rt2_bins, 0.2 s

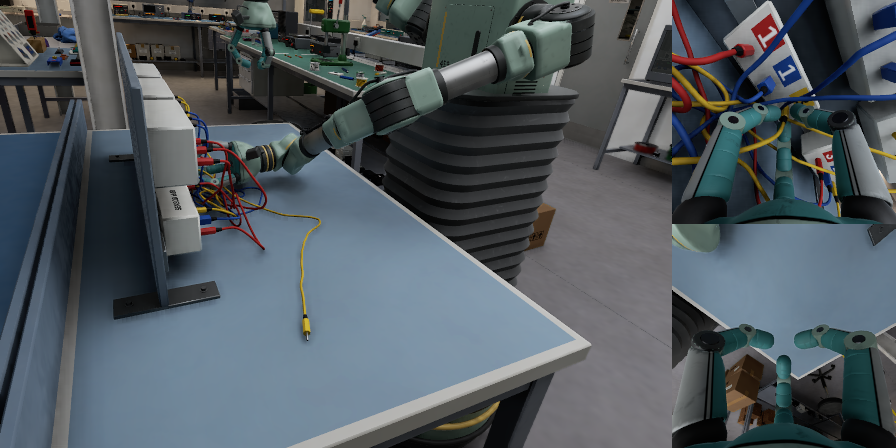R 512 -275 230, 0 0 -100, 28 -96 0, 26, tips 0 -21 132, 18 11 133, -18 10 133. L 725 -47 58, 100 7 -5, 5 0 100, 13, tips 0 17 146, 11 -7 145, -12 -7 146. Base. Camera 839 827 384, -42 -78 -46, -90 44 8

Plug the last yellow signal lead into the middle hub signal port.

0 128 128 128 128 128 128 207 128 128 128 128 128 128 128 128 128 128 128 128 128 128 128 204 128 128 128 131 127 128 127 128 128 128 128 128
